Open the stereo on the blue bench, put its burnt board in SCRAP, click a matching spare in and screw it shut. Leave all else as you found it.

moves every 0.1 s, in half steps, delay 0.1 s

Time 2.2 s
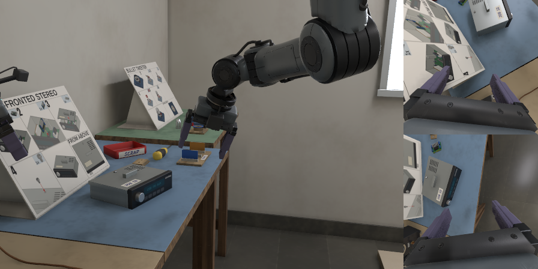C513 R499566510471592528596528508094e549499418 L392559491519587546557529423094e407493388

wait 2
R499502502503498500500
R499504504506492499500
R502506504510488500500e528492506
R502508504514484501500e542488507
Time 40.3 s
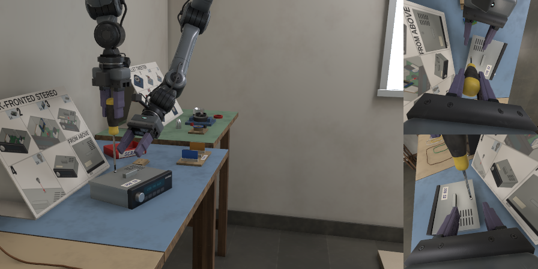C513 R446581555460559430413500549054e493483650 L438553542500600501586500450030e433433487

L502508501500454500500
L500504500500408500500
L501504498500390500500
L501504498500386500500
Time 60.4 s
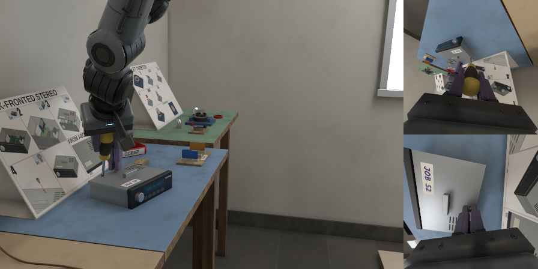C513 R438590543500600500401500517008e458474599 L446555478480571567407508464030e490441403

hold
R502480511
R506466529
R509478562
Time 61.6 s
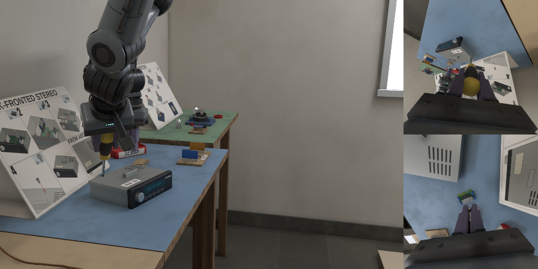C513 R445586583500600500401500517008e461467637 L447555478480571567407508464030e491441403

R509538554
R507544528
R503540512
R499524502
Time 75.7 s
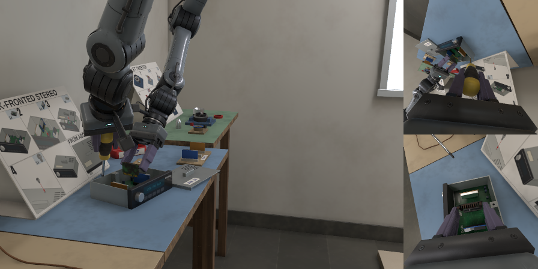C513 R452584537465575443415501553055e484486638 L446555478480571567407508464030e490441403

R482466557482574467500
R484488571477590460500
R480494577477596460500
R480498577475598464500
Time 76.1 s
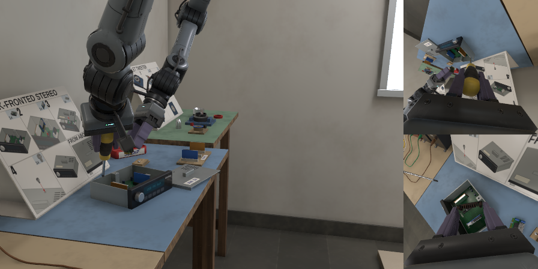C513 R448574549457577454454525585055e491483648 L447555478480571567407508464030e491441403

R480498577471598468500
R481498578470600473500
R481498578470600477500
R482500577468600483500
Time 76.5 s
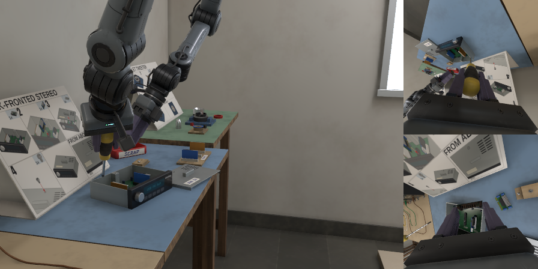C513 R444574566449582473532547582055e504484653 L447555478480571567407508464030e491441403

R482500577466602489500
R482500577465602494500
R482502577464602498500
R481502578464602505500
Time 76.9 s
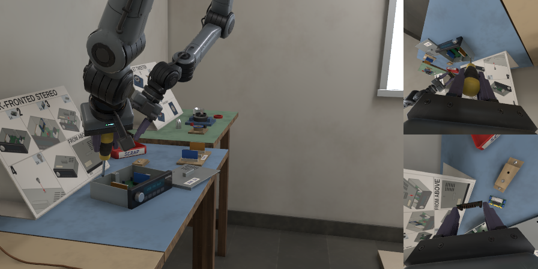C513 R440573584445583493581556521055e516487653 L447555478480571567407508464030e491441403

R482502577464600511500
R482504577462598517500e535520466
R481504576462598521500e530520460
R481504576461598526500
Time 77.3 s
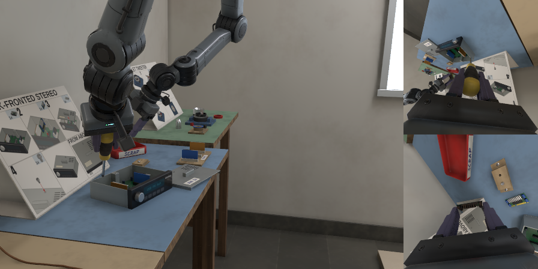C513 R436574601442580514562555444055e526490647 L447555478480571567407508464030e491441403

R484506575462596531500
R485508576462592537500
R484506575463590542500
R483508570466586542500
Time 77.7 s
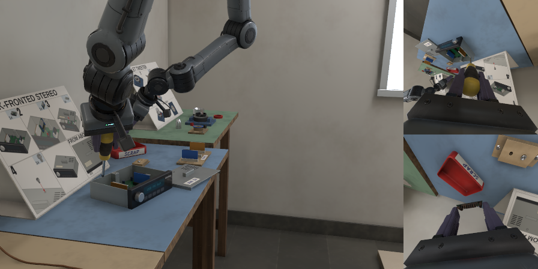C513 R432576619442574534492537407055e532495635 L447555478480571567407508464030e490441403

R486516562471576538500e487520440
R489532544478556529500
R492548527486536519500
R494554511493518510500
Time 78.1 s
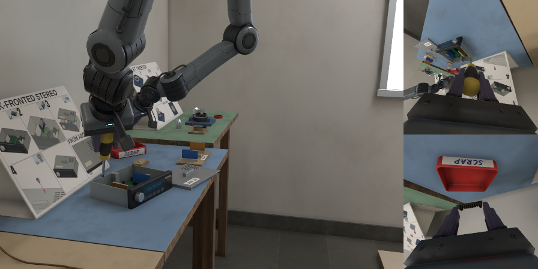C513 R429580633446568550436506423055e531500622 L446555478480571567407508464030e491441403

R499546502498506503500
R500526500
hold
hold
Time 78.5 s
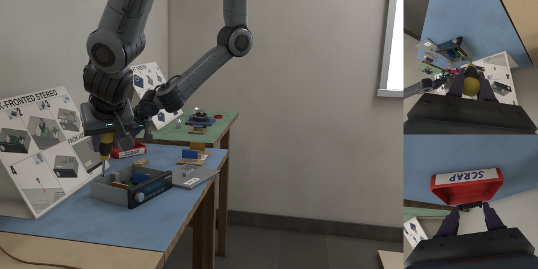C513 R429590634448567553429501429055e526501616 L446555478480571567407508464030e491441403

hold
R498516499
R498534499499500502500
R498538499
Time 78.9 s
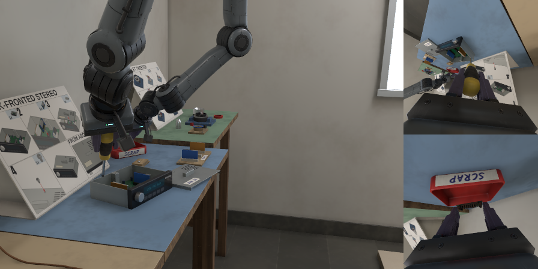C513 R429591634448567552430501429055e525501616 L447555478480571567407508464030e490441403

R500534500
R500528500
R500524497500500500511
R501514498
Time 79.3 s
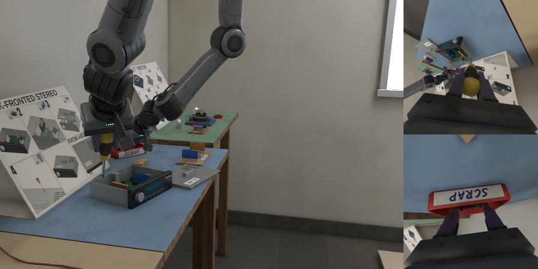C513 R428599634447567552430500429055e520502612 L446555478480571567407508464030e490441403

R500504500
hold
R500500500
hold
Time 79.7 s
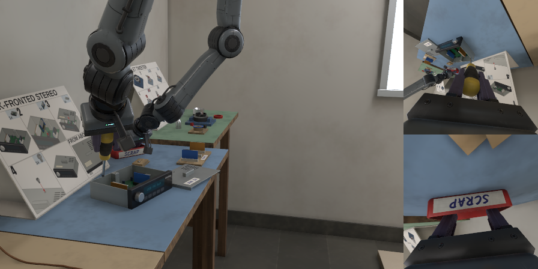C513 R428600634447567552430500429066e518502611 L446555478480571567407508464030e490441403

hold
R500472500
R501442498501498498503
R504424491503488490500e549492544
R506422475507476478500e545488554
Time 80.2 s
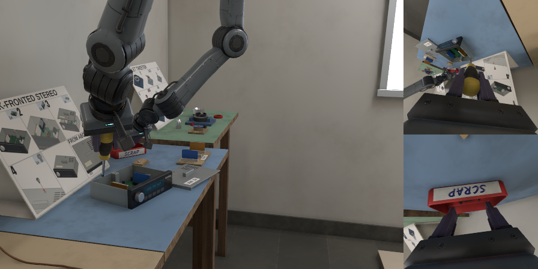C513 R428594634447567552430500429066e523502614 L446555478480571567407508464030e490441403

R513450452514456458500
R521486428519436442500
R524504418520424437500
R524508418517418438500
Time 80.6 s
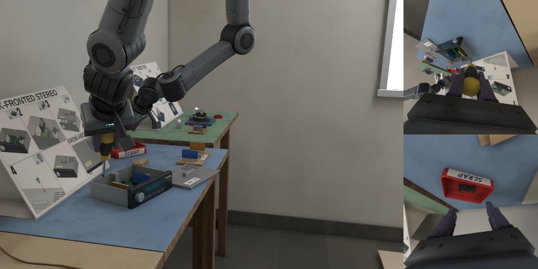C513 R432583624454578543460525412069e529499625 L447555478480571567407508464030e490441403

R526510419514414441500
R527510418510410443500
R526508415505406446500
R526508415500404453500
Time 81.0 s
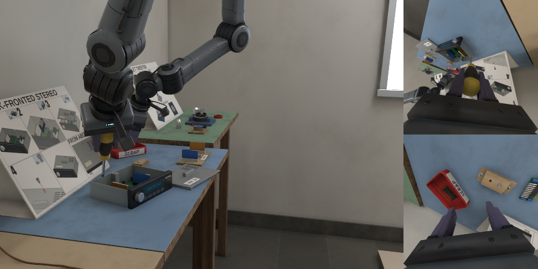C513 R438585605470591527535537414069e525498631 L447555478480571567407508464030e490441403

R526506415494402458500
R527508418490402460500
R526514422488408466500
R522520431486422475500
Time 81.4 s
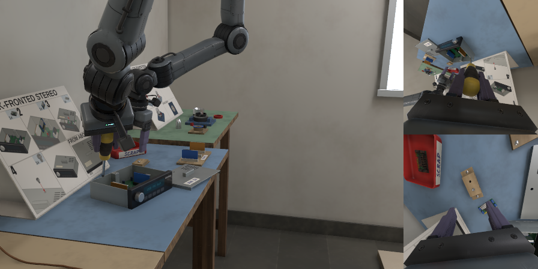C513 R444587587488599509592514464069e523500625 L447555478480571567407508464030e490441403

R515534456489450484500
R506540482496478492500
R502526497
hold
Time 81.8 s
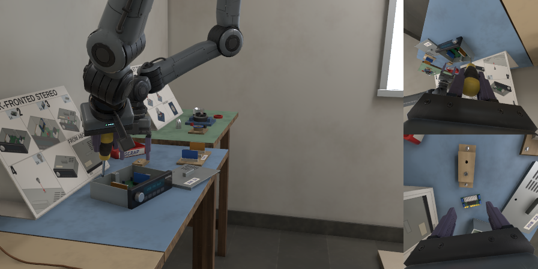C513 R448594577500600501600500504069e517501618 L446555478480571567407508464030e490441403

R500502500498500499500
hold
R500500500
hold
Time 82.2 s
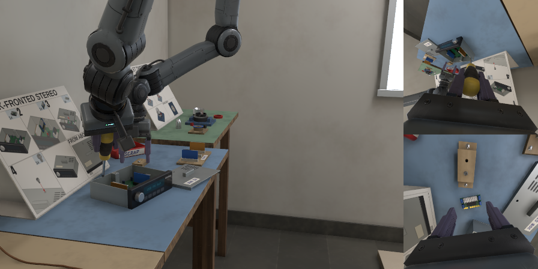C513 R447595577500600500600500504069e517501617 L446555478480571567407508464030e490441403

R500500500e485496516
Re469492532
Re461490536
Re446484545
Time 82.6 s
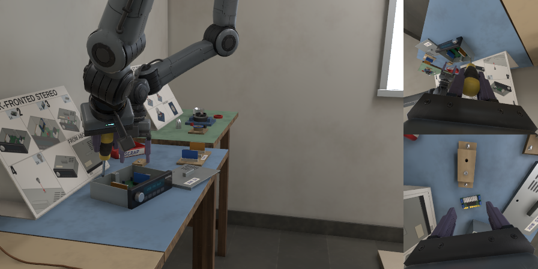C513 R447595577500600500600500504069e515501619 L446555478480571567407508464030e491441403

R498500503500500500500e450482537
R501500498e451480528
Re450480527
Re446478525
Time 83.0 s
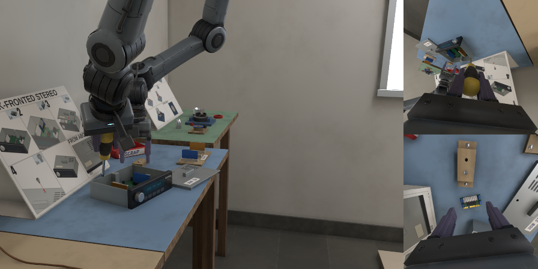C513 R448595577500600500600500504069e503497628 L447555478480571567407508464030e490441403

Re446476522
Re446474519
Re446472515
Re444470511
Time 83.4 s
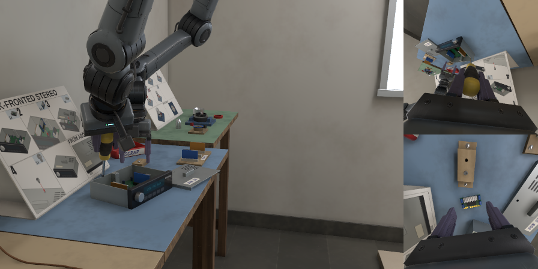C513 R447595577500600500600500504069e491492632 L446555478480571567407508464030e491441403

Re445468506
Re446468505
Re452470501
R500500500
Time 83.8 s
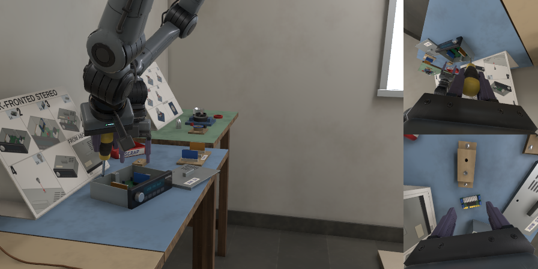C513 R447595577500600500600500504069e479485634 L446555478480571567407508464030e490441403

hold
R503500500
hold
hold
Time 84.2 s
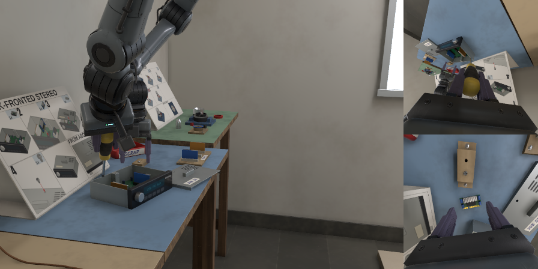C513 R448595577500600500600500504069e476483634 L447555478480571567407508464030e491441403

R500500500486500499500
R501500498470500500500
R502500504458500499500
R502498501451500498500
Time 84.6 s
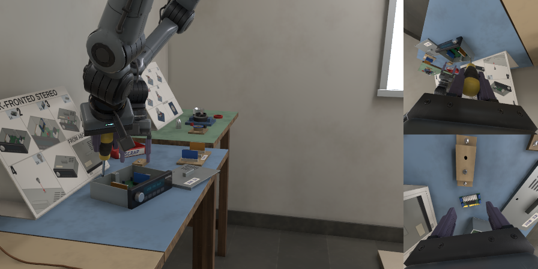C513 R448595577501599485600500504069e478482639 L446555478480571567407508464030e491441403

R497494500447500498500
R499494502446500499500
R498492503447500500500
R501492506448500499500
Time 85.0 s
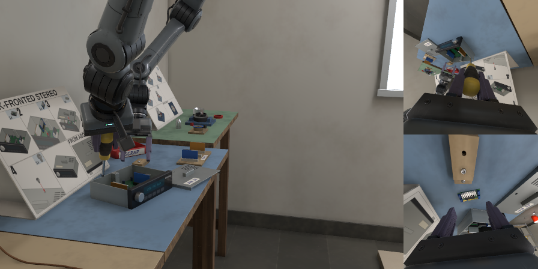C513 R448594577502586448600500504069e485480648 L446555478480571567407508464030e491441403

R498490503457500500500
R499494502470500500500
R500498500483500500500
hold
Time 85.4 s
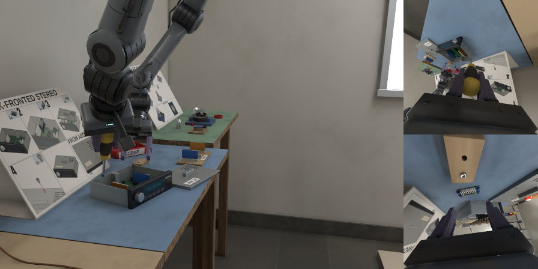C513 R447592578503568426600500504069e486482647 L447555478480571567407508464030e491441403

hold
hold
R500520500500500500497
R500540500
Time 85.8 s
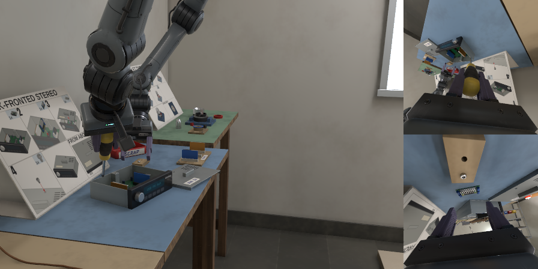C513 R447593578503567426600500504069e486482646 L446555478480571567407508464030e491441403

R500542497500498500500
R500534500
R499520502503500500500
R502510501
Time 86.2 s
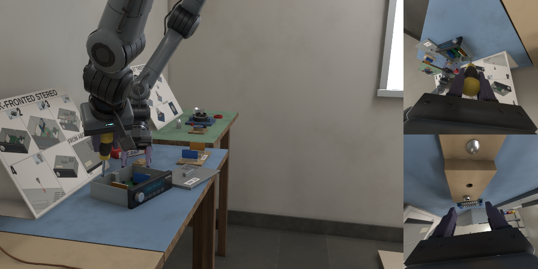C513 R447601578504567426600500505066e483486636 L446555478480571567407508464030e491441403

R500504500
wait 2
R500500500500500500460
R500500500500500500460
R500500500500500500460
hold
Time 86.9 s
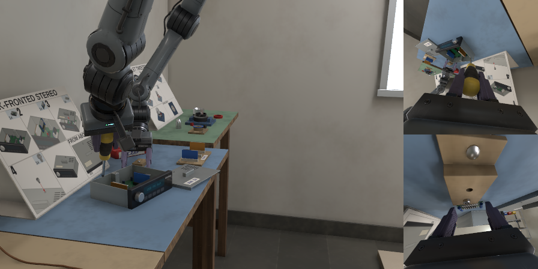C513 R447602578504567426600500505066e483487635 L446555478480571567407508464030e491441403

hold
R500500500500500500460
R500500500500500500490
R500500500500500500490
R500500500500500500490
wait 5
R500474500
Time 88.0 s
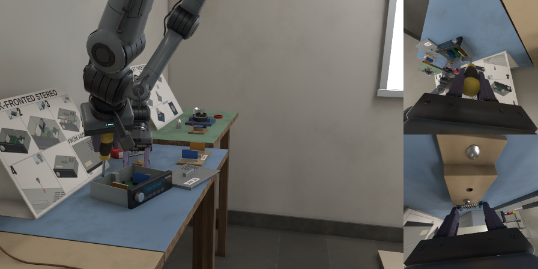C513 R447602578504567426600500505055e483487635 L446555478480571567407508464030e491441403

R501444498500498503500
R501422496502492511500e519458584
R502412484502482524500
R501428468502466547500
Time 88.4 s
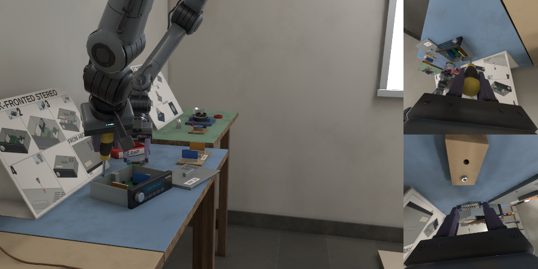C513 R448591577503568427600504508055e486481648 L447555478480571567407508464030e490441403

R504454455504452565500
R504470445508442576500
R504476445513440580500
R505482446513438580500
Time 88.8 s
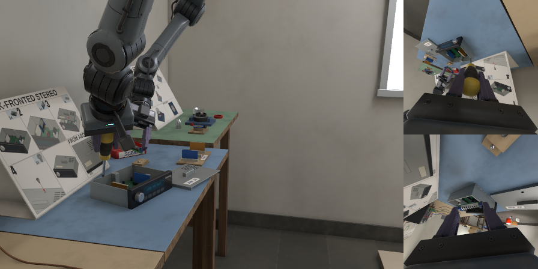C513 R448579569496571430579545541055e487475656 L447555478480571567407508464030e490441403

R505486446516436579500
R505490444521436578500
R504494445524436578500
R505498446525436576500e470506470
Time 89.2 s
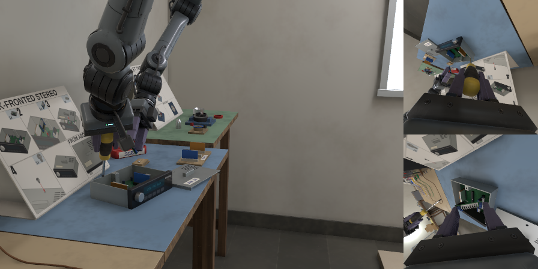C513 R449576557485574434513568572055e484475654 L446555478480571567407508464030e491441403

R504502448528436573500
R505504446532434571500
R506510449531436568500
R504518458527446558500
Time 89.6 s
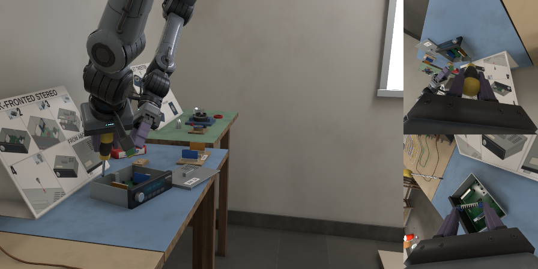C513 R451576544474575439442538572055e477476646 L446555478480571567407508464030e490441403

R504530468524460545500
R500544480514476528500
R500556490506488512500
R501556498
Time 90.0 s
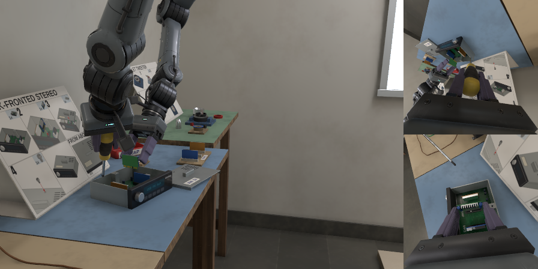C513 R451583537466574442415502552055e474481635 L447555478480571567407508464030e490441403

R503546500502500501500
R502526501
hold
hold
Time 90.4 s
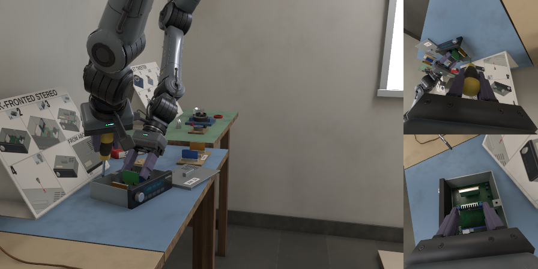C513 R452593537466574443414500551055e476485629 L447555478480571567407508464030e490441403

hold
R500508500499500502500
R499516502
R502516501
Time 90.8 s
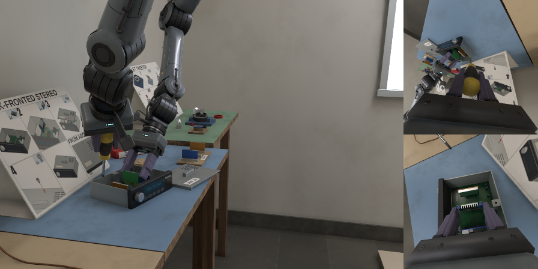C513 R451593537466574442414499551055e477486628 L446555478480571567407508464030e491441403

R500510500
R498508499
R500508500
R500508500
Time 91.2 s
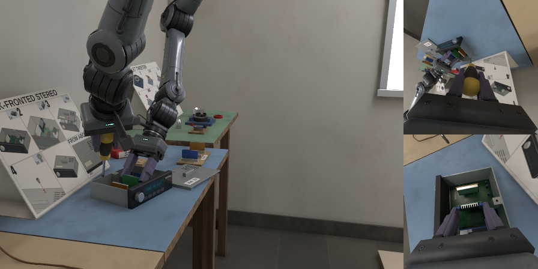C513 R451596537466574442414499551055e478487626 L446555478480571567407508464030e491441403

R500506500
hold
hold
R500504500
R500508500
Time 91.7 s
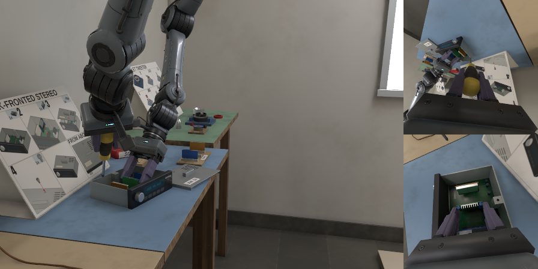C513 R451598537466574442414499551055e478488625 L446555478480571567407508464030e491441403

R502512501
R502514501
R502516501503500500500
R502518501
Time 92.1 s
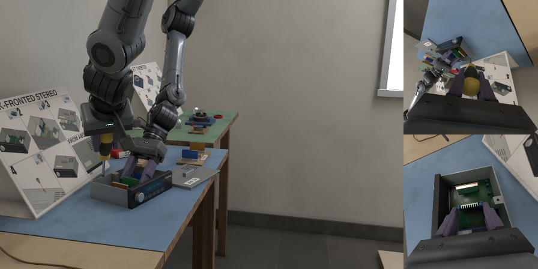C513 R451598537465573441414500550055e479488625 L446555478480571567407508464030e490441403

hold
hold
R499510502
R499506502
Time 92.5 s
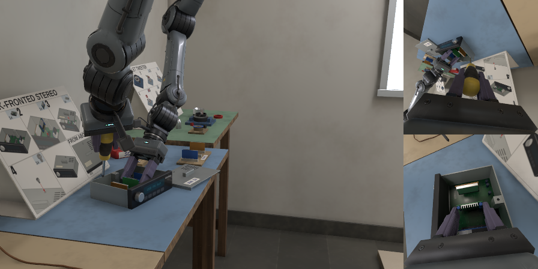C513 R451598537465572441414500550055e479488625 L446555478480571567407508464030e490441403

R499502502
R500500500 L500498500
hold
hold
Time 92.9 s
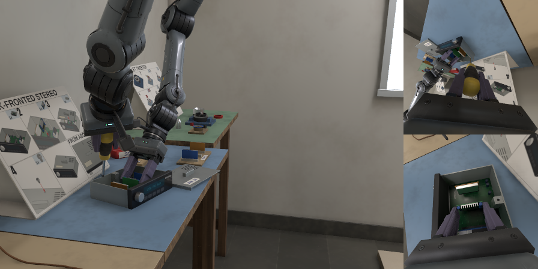C513 R451598537466574442414500550055e478488625 L446555478480571567407508464030e491441403

R499500502500500500510
hold
hold
hold
R500494500
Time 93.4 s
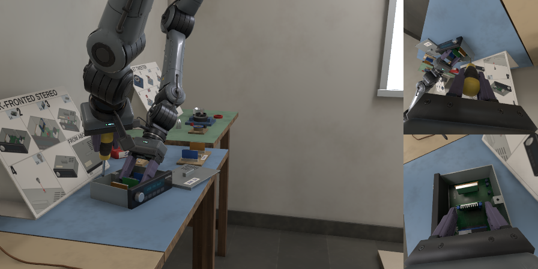C513 R451598537466574442414500550065e478488625 L446555478480571567407508464030e491441403

R501472498
R502448501500500500467
R508426509e477464550
R523420520499500502500
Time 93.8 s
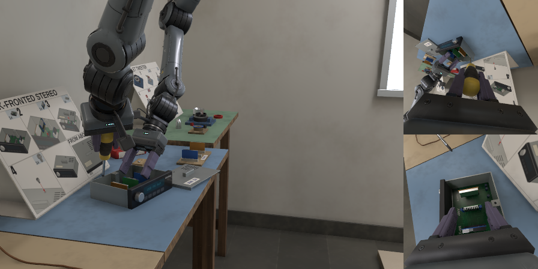C513 R452589537466574442414500551065e476485630 L446555478480571567407508464030e491441403

R548448539495498504500
R572482554492498504500
R583498562492500504500
R583500562492500504500e566502555
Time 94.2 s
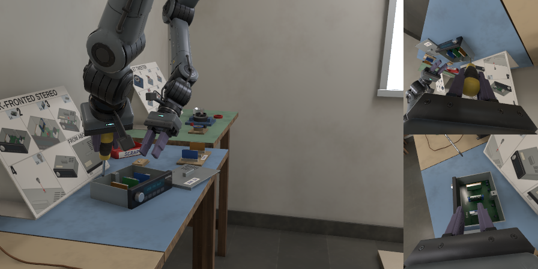C513 R464580547465571439413500550032e478479643 L447555478480571567407508464030e491441403

R582500564492500504500e570500553
R580504563492500504500
R572522557492500504500
R561540548493500502500
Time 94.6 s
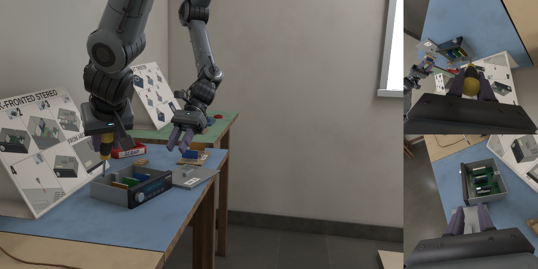C513 R481581561463566435413500550032e491479654 L447555478480571567407508464030e491441403

R538548529496500502500
R514546511
R503528500
R500510500
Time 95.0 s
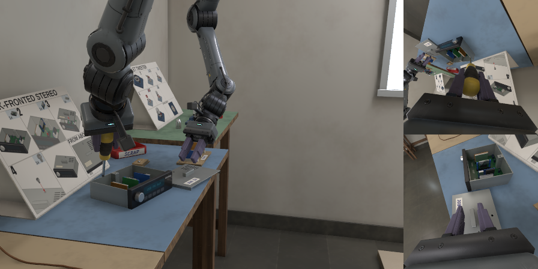C513 R488590567462564433413500550032e499483652 L446555478480571567407508464030e491441403

hold
hold
R498518499500500500496
R496536499
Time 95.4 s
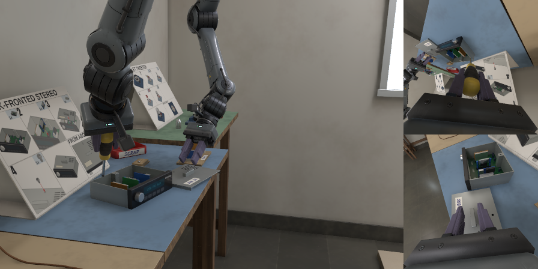C513 R488591567462564434413500550032e499484652 L446555478480571567407508464030e491441403

R497536498
R500530500
R502518501
hold
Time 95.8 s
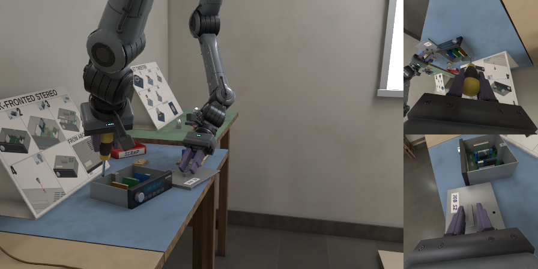C513 R488599567462564433413500550028e501488647 L447555478480571567407508464030e491441403

hold
R497500500500500500472
hold
R500500500
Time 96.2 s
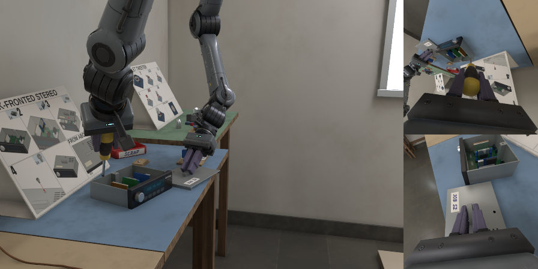C513 R488599567462564433413500550011e501488646 L447555478480571567407508464030e491441403

hold
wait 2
R500470500
R498440499
R489418494
